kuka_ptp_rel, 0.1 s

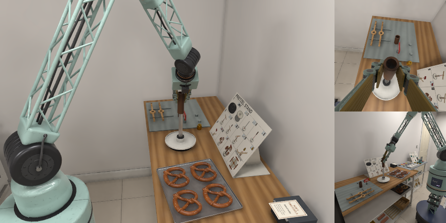R joints 60 28 120 -106 -32 -122, 550 -566 295, 61 -4 -79, -6 -100 0, 34. Torso joints 155. Base. Camera -647 -336 862, 88 -11 -47, -14 -99 -2

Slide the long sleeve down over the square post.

PTP_REL {A1 0.00, A2 1.08, A3 0.47, A4 2.51, A5 0.31, A6 -2.94}
GRIP(0.0)
